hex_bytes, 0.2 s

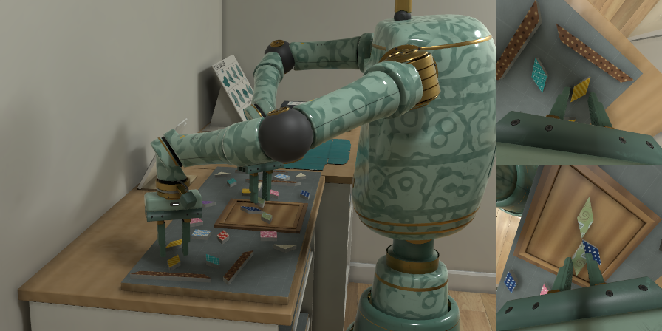R 34 534 1625, 0 100 0, -83 -1 -56, 25. L -149 540 1291, 0 100 0, -97 0 -24, 35. Base. Camera 594, 0 27 96, 100 -1 0

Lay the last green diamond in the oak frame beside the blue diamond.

80C7FC80E8027FF7E9D0D8108128128097FE7F1AE2800800800
